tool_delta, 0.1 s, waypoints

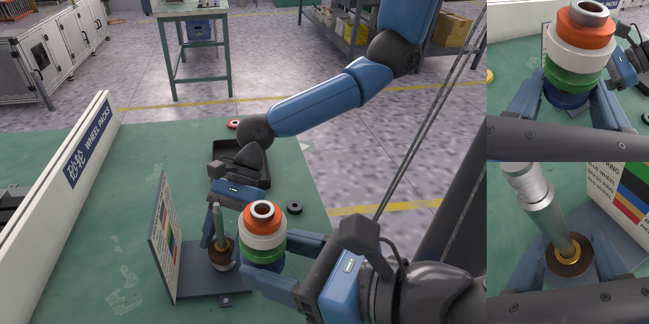R -60 467 343, -31 67 -67, -91 0 42, 54. L 15 321 220, -77 34 54, 57 0 82, 55. Camera 531, -3 62 79, 100 4 0

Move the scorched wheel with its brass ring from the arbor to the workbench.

R509499491500500499490 L501500499500500501490
